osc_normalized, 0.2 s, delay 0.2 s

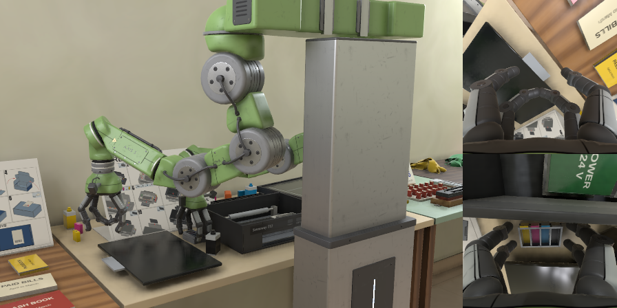R 534 49 24, 0 0 -100, -100 -8 0, 85, tips 18 -51 146, 18 50 147, -18 51 147, -18 -51 147. L 423 386 143, 0 0 -100, 66 75 0, 66, tips 18 41 146, 18 -41 146, -18 -5 139, -18 5 139. Base. Camera -846 832 567, 82 -55 -17, -56 -83 0

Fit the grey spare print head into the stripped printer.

[0.000, 0.000, 0.000, 0.000, 0.000, 0.000, -0.27, 0.000, 0.039, 0.000, 0.000, -0.015, 0.000, 0.000, -0.015, 0.000, 0.000, 0.015, 0.000, 0.000, 0.000, 0.000, 0.000, 0.000, 0.000, -0.05, 0.000, 0.000, 0.000, 0.000, 0.000, 0.000, 0.000, 0.000, 0.000, 0.000, 0.000, 0.000, 0.000, 0.000, 0.000]
